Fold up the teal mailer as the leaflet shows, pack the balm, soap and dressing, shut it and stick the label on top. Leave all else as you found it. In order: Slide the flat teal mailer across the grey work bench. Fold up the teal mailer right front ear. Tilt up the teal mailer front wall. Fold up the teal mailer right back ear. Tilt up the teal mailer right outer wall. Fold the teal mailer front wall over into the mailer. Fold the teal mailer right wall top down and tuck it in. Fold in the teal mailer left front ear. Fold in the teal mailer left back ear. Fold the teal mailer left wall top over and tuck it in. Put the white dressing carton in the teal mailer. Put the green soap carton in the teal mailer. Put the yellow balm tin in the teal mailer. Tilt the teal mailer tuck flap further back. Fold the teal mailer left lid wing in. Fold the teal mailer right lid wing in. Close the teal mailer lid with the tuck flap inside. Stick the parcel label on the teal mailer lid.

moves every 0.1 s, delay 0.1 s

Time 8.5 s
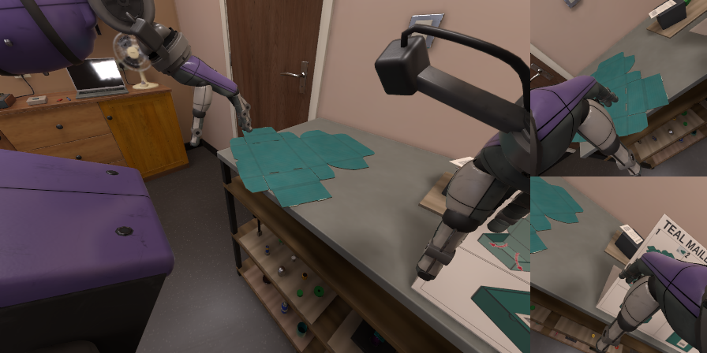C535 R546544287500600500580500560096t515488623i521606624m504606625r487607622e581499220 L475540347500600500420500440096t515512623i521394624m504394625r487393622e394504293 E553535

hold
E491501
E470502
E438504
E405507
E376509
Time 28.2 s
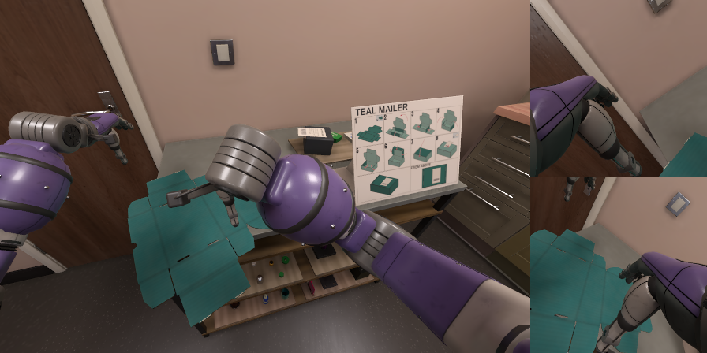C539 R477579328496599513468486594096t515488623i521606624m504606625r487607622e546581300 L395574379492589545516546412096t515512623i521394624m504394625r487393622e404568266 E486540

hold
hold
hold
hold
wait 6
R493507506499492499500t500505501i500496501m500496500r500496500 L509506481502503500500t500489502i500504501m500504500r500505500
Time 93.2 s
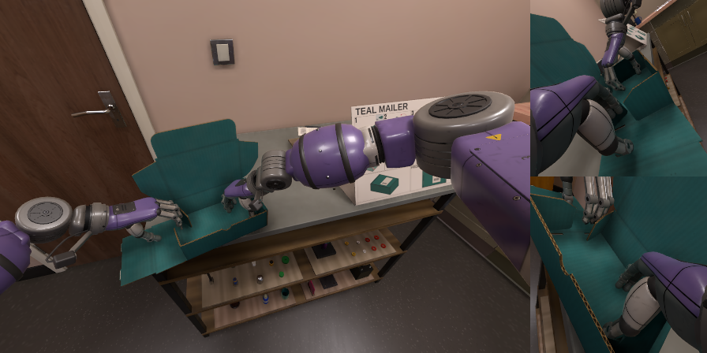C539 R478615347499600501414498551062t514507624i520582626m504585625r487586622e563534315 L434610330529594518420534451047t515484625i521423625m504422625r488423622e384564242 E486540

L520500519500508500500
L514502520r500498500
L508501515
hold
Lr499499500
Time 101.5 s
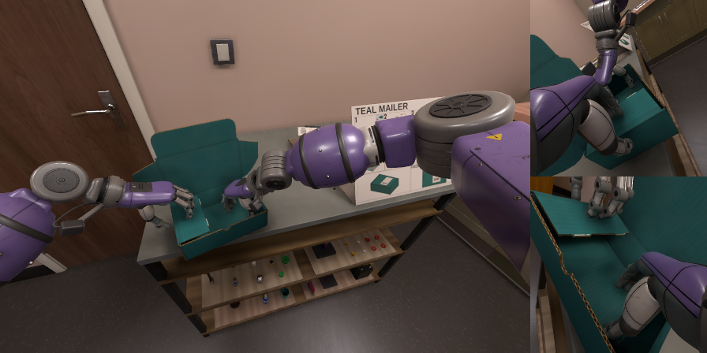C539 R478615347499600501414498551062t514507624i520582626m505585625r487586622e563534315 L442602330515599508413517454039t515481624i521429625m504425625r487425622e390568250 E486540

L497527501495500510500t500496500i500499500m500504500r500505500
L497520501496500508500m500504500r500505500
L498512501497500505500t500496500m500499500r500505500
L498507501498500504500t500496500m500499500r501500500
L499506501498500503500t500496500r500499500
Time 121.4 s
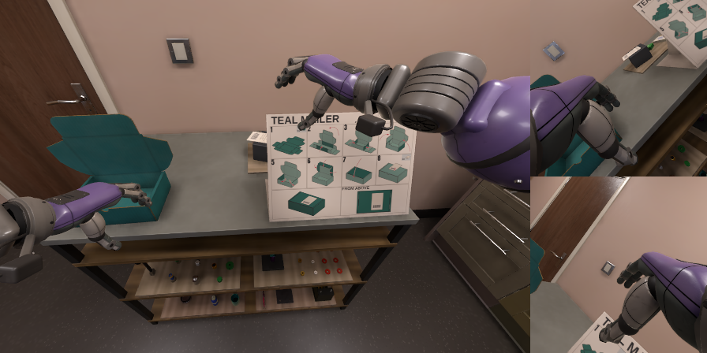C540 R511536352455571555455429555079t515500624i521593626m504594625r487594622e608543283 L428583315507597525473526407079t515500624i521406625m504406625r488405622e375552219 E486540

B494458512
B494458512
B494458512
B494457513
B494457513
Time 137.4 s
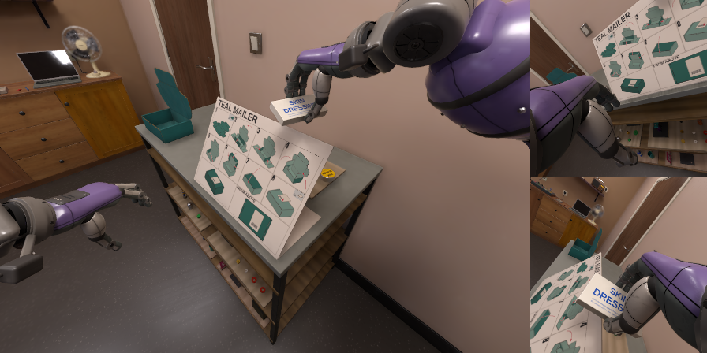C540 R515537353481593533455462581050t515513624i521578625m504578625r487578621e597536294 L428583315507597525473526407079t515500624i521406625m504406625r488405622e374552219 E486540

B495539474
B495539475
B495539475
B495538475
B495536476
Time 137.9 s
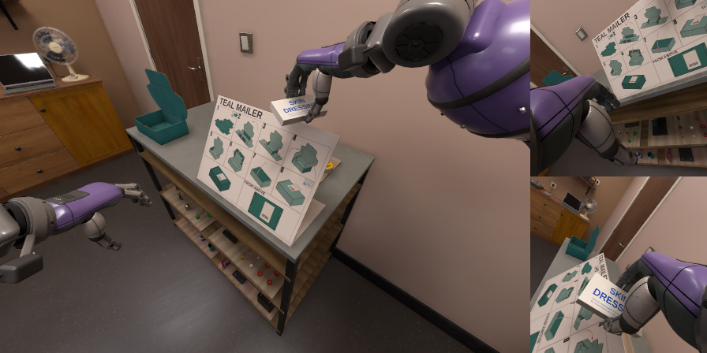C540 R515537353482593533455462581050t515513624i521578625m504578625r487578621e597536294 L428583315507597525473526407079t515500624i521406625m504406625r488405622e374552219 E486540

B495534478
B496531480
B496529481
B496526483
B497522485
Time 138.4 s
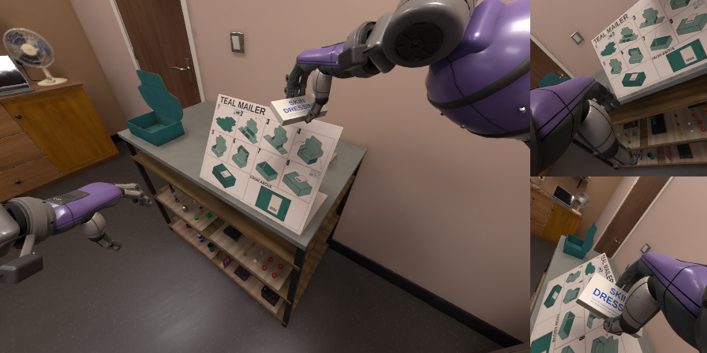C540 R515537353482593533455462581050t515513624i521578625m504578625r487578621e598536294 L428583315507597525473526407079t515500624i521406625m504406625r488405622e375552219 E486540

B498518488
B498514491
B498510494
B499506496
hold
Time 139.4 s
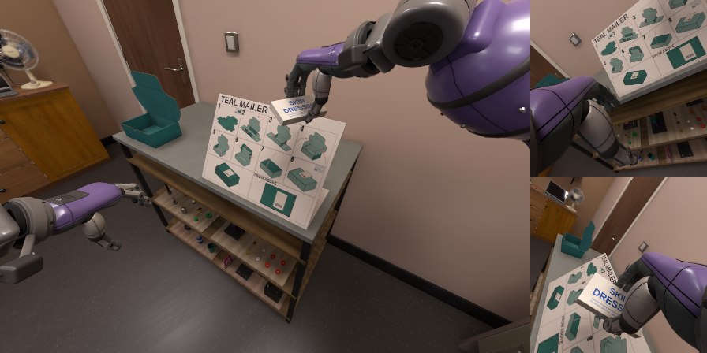C540 R515537353481593533455462581050t515513624i521578625m504578625r488578621e598536295 L428583315507597525473526407079t515500624i521406625m504406625r488405622e375552219 E486540

B515516497
B517518497
B519521497
B520523497
B523525496
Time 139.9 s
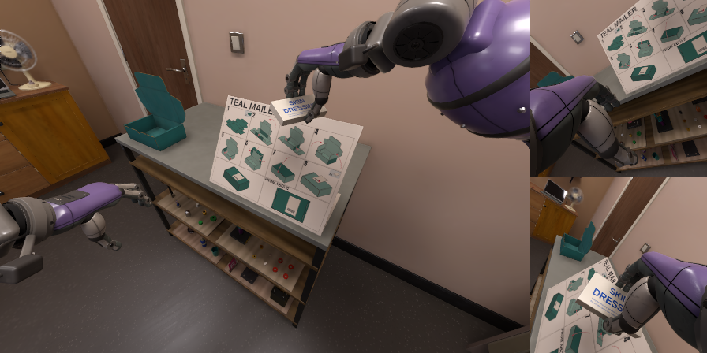C540 R515537353482593533455462581050t515513624i521578625m505578625r488578621e597536296 L428583315507597525473526407079t515500624i521406625m504406625r488405622e374552220 E486540

B525527496
B527529496
B529531495
B530532495
B532535495
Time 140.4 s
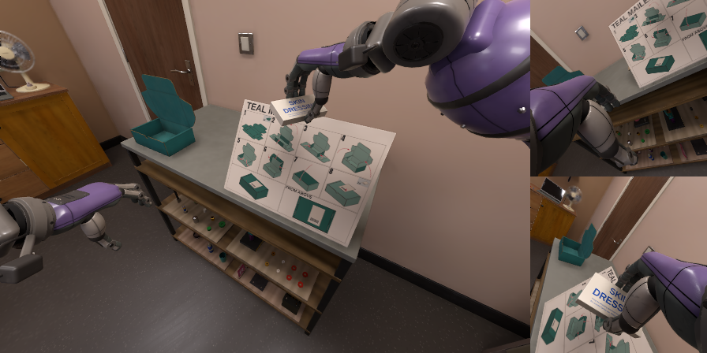C540 R515537353482593533455462581050t515513624i521578625m505578625r488578621e597536296 L428583315507597525473526407079t515500624i521406625m504406625r488405622e373552220 E486540

B533536495
B534537494
B535538494
B536539494
B536539494
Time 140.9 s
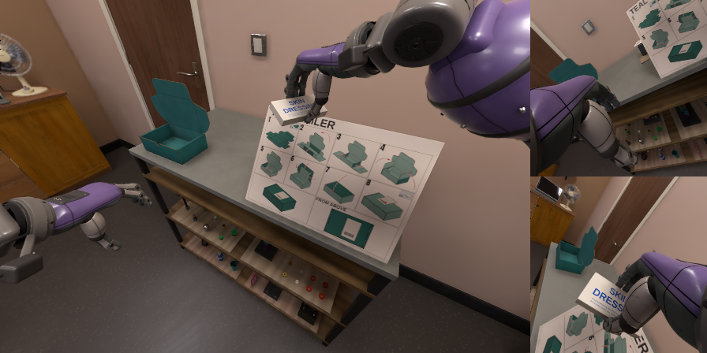C539 R515537353481593533455462581050t515513624i521578625m505578625r488578621e598536295 L428583315507597525473526407079t515500624i521406625m504406625r488405622e375552219 E486540

B537540494
B537541494
B538541494
B538541494
B537540494
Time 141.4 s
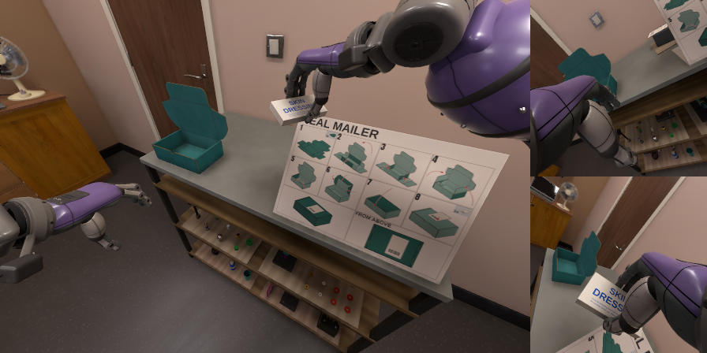C540 R515537353482593533455462581050t515513624i521578625m505578625r488578621e598536295 L428583315507597525473526407079t515500624i521406625m504406625r488405622e375552219 E486540

B537540493
B537540493
B536539494
B534537495
B534536495
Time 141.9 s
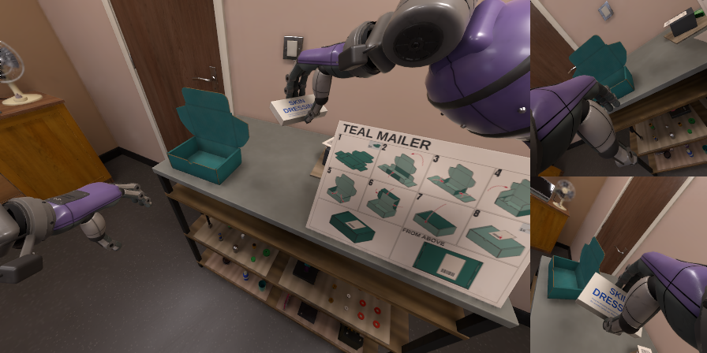C540 R515537353482593533455463581050t515513624i521578625m505578625r488578621e597536296 L428583315507597525473526407079t515500624i521406625m504406625r488405622e374552220 E486540

B533536494
B532535495
B530533495
B528530495
B526528495
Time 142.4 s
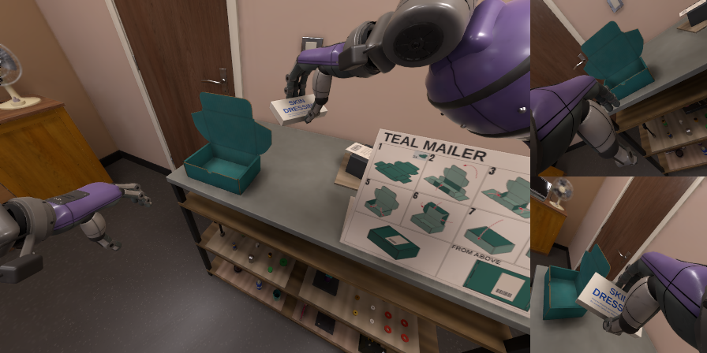C540 R515537353482593533455463581050t515513624i521578625m505578625r488578621e597536296 L428583315507597525473526407079t515500624i521406625m504406625r488405622e374552220 E486540

B524527496
B522524497
B521523497
B519520497
B516517497
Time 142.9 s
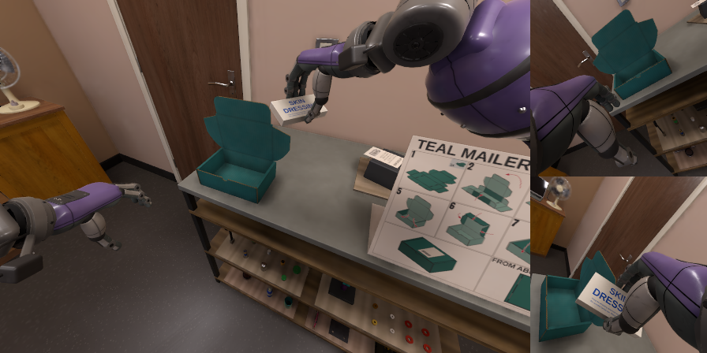C540 R515537353482593533455462581050t515513624i521578625m505578625r488578621e599536295 L428583315507597525473526407079t515500624i521406625m504406625r488405622e376552219 E486540

B513515498
B511513498
B509510498
B506507499
B504504500
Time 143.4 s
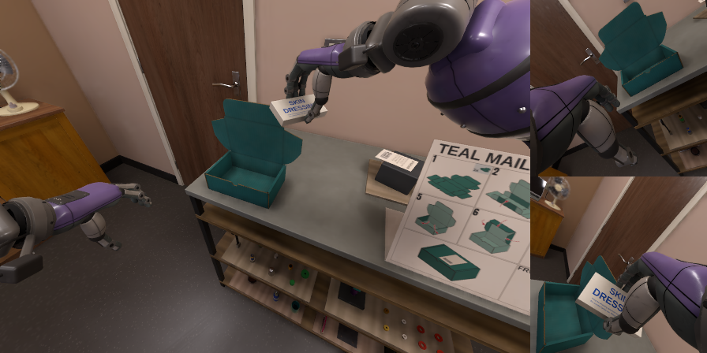C540 R515537353482593533455463581050t515513624i521578625m505578625r488578621e598536295 L428583315507597525473526407079t515500624i521406625m504406625r488405622e376552219 E486540

hold
hold
R499502501500501500500
R493513505497507500500
R486525511494513500500
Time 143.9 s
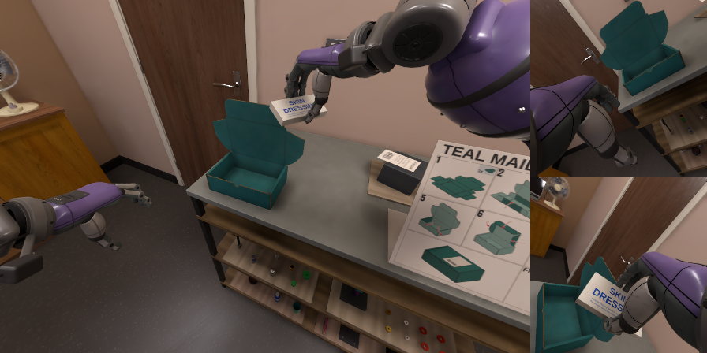C540 R514538353482593533456463582050t515513624i521578625m505578625r488578621e597536297 L428583315507597525473526407079t515500624i521406625m504406625r488405622e375552219 E486540

R482531514493515499500
R483532514493516499500
R483531513493516500500
R483532513493517500500
R483532514494517499500
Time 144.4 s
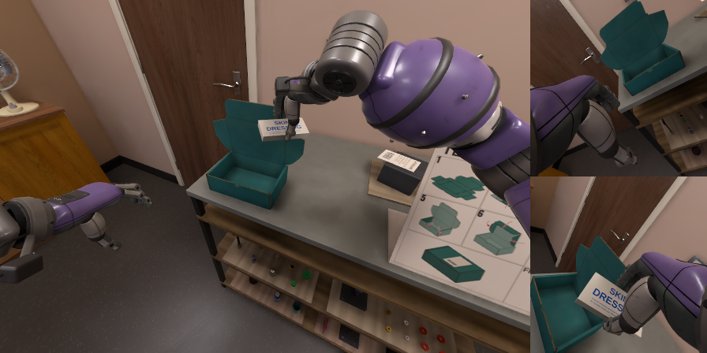C540 R507553359490596525479474594050t515513624i521578625m505578625r488578621e585541305 L428583315507597525473526407079t515500624i521406625m504406625r488405622e376552219 E486540

R483532514494516499500e467507514
R483532514493516499500
R483531514493516500500
R483532514493516500500t501514499i500494500m499495499r499500501
R484531514494516499500
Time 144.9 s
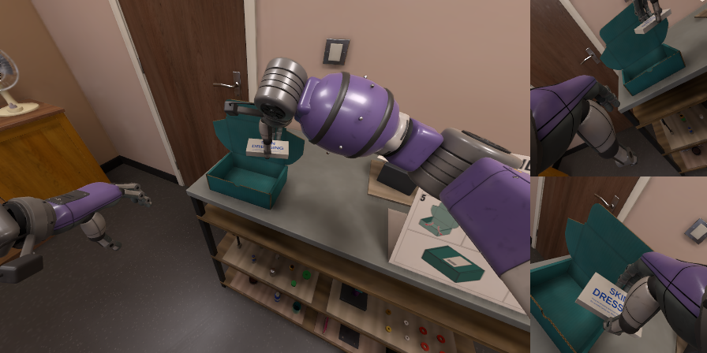C540 R497572367497599512511488599050t515513624i521578625m505578625r488578621e563547313 L428583315507597525473526407079t515500624i521406625m504406625r488405622e376552219 E486540

R484535514493516499500
R484536514494515500500t501514498i500493499r500497499
R487539513495513500500e469510500
R491542510496510500500e476511498
R496543508
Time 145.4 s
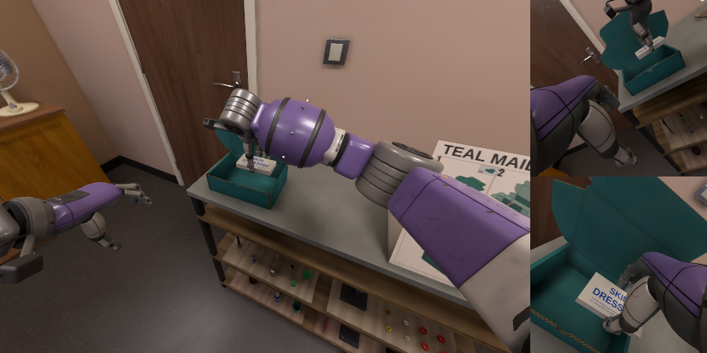C540 R490591374500600501537499593050t517514625i521578625m503578625r487577622e546553314 L428583315507597525473526407079t515500624i521406625m504406625r488405622e376552219 E486540

R500542506500502500500t499513498r500499500
R502537504
R501530503
R500522502
R501517501
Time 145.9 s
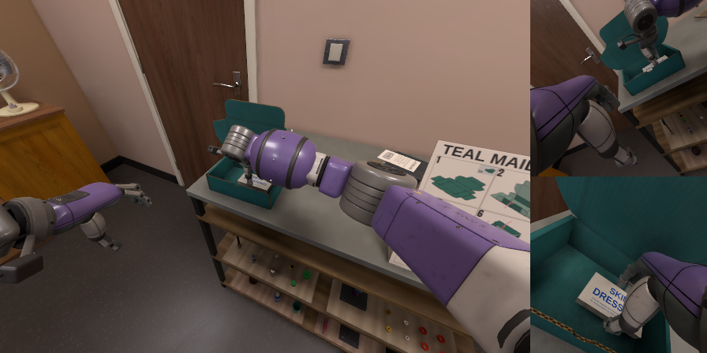C540 R489609376500600500540500592050t516513624i521578625m503578625r487578622e543560312 L428583315507597525473526407079t515500624i521406625m504406625r488405622e376552219 E486540

R500510500
hold
hold
R500500499t499511499i500495500m501496499
Rt500504500i500498500m500499500r500499500
R500499499t500499500i500501500m500501500r500501500
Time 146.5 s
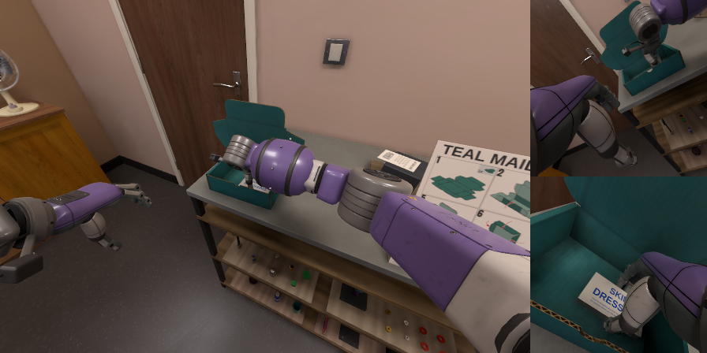C540 R489614376500600500540500592050t516513624i521578626m504578625r487578622e543562311 L428583315507597525473526407079t515500624i521406625m504406625r488405622e376552219 E486540

Rt500499500i500501500r500502500
R500499500t500498500i500502500m500502500r500503500
Rt500498500i500502500m500503500r500503500
Rt500495500i500506500m500506500r500507500
Rt499490500i500511500m500511500r500512500
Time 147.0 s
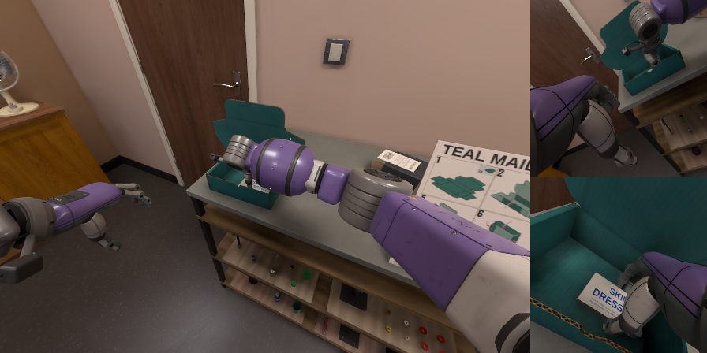C540 R489614376500600500540500592056t516510624i521581626m504581625r487581622e543562311 L428583315507597525473526407079t515500624i521406625m504406625r488405622e376552219 E486540

Ri500511500m500511500r500511500
hold
Rt500498500
R499490499
R499475498e503487505
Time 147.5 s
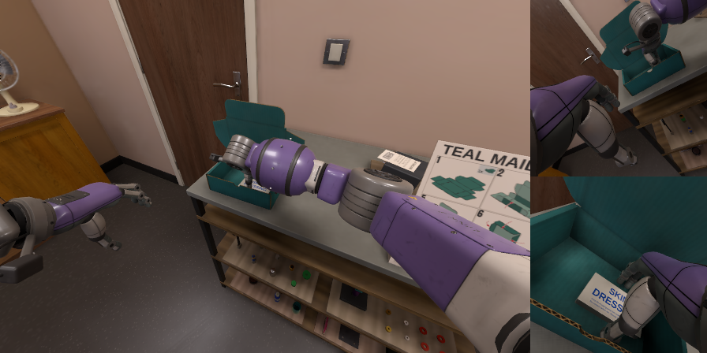C540 R489613376500600500540500592077t515501624i521593626m504593625r487593622e543562311 L428583315507597525473526407079t515500624i521406625m504406625r488405622e376552219 E486540

R499462497e505481507
R499455495t500499500i500501500m500501501r500502500
R500452493501497500500t500494500i500507500m500507501r500507500
R504451491503494500500t500489499i500511499m500512500r501509500
R508454489505490500500t500489499i500510499m501512500r500512500
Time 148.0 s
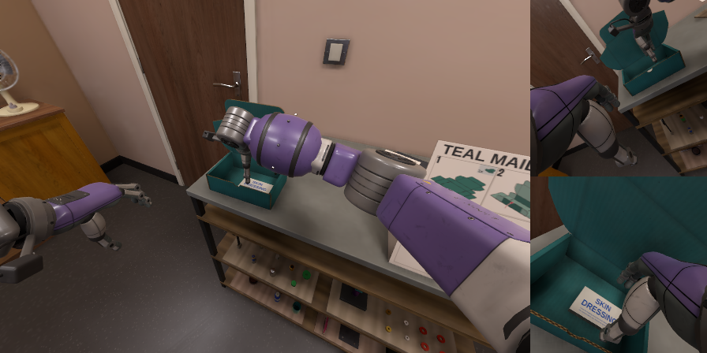C540 R489591374500600502538498593085t515497625i521597626m503597626r487597622e548552314 L428583315507597525473526407079t515500624i521406625m504406625r488405622e376552219 E486540

R511458486508487500500i500506499r500507500e533485500
R513462484509484500500r500505500
R514466484509484500500
R515468485509484501500
R514469486509484501500
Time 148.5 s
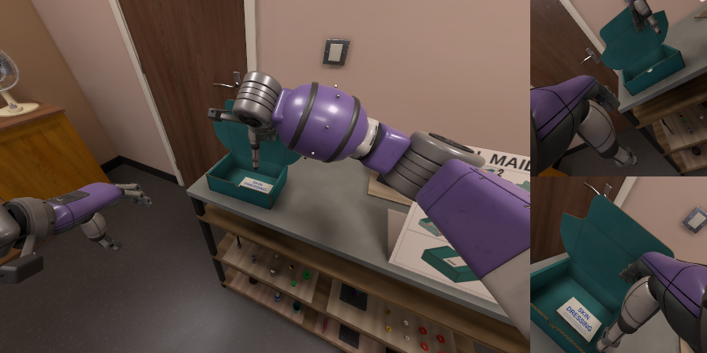C540 R495571367497598517513483598096t515488623i521605624m504606626r487607622e566547313 L428583315507597525473526407079t515500624i521406625m504406625r488405622e376552219 E486540

R514468485509484500500
R514468485509484500500
R514468486509484501500e534488486
R515467486509484501500e534487484
R515469485509484501500e532490482
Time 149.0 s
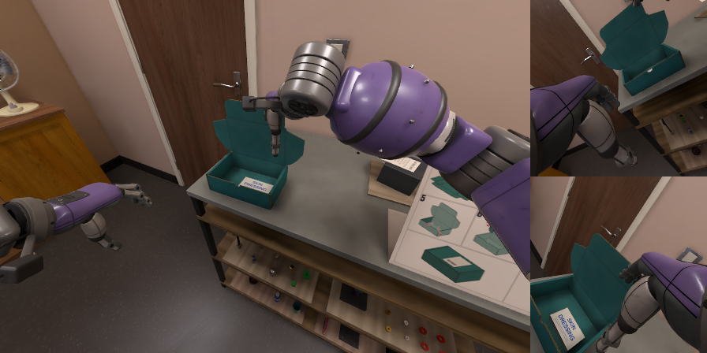C540 R502555360490594531487468594096t515488623i521605624m504606626r488607622e581542307 L428583315507597525473526407079t515500624i521406625m504406625r488405622e376552219 E486540

R515468485509484501500e532491480
R514469486509484501500e531491478
R514468486510484501500
R511477490507488500500
R505490495
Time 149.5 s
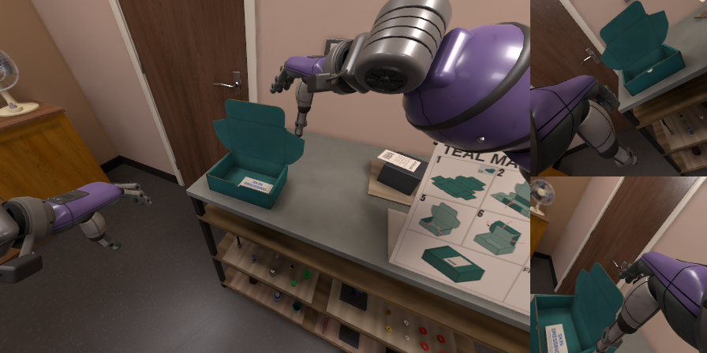C540 R510536352477587544460451577096t515488623i521605624m504606626r488607622e599536295 L428583315507597525473526407079t515500624i521406625m504406625r488405622e375552219 E486540

hold
hold
hold
hold
hold
B499499500
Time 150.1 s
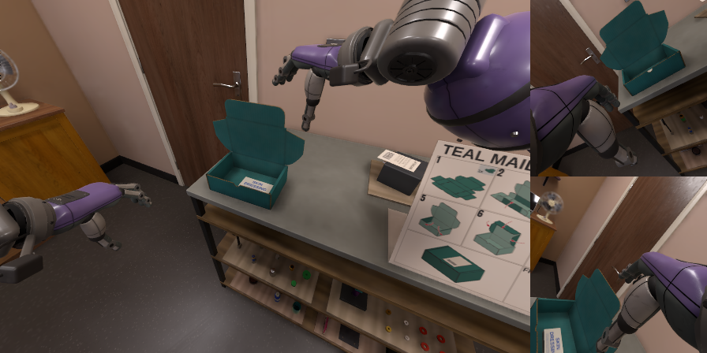C540 R510535351476587544458450576096t515488623i521605624m504606626r488607622e599536294 L428583315507597525473526407079t515500624i521406625m504406625r488405622e376552219 E486540

B497497501
R501500500 B495495502
B493492503
B492490504
B490487505
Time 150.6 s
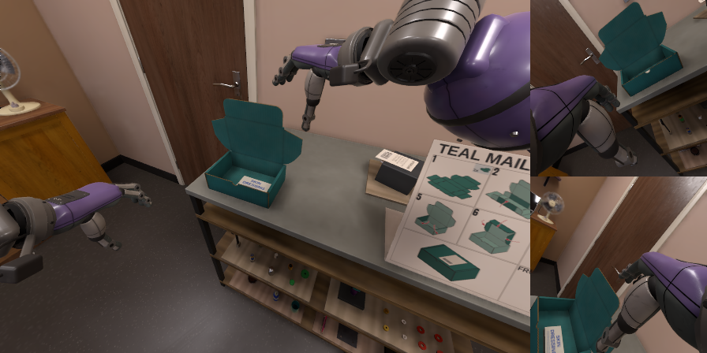C540 R510535351476587544458450576096t515488623i521605624m504606626r488607622e599536294 L428583315507597525473526407079t515500624i521406625m504406625r488405622e376552219 E486540

B488486506
B485484506
B483481507
B482479508
B481478509
